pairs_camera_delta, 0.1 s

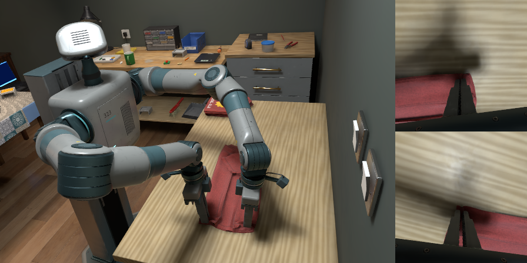R 24 283 1002, 20 85 48, 22 -52 83, 7. L 158 287 967, 1 85 53, -22 52 -83, 2. Base. Camera 1572, -10 -85 -51

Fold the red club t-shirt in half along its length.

R: position x=+1 y=+1 z=+0 rotation rx=+0.0 ry=-0.1 rz=+0.1 grip=-1 | L: position x=+0 y=-3 z=-2 rotation rx=+0.1 ry=+0.0 rz=+0.0 grip=+14 | base forward=+0 left=+0 turn_left=+0.0
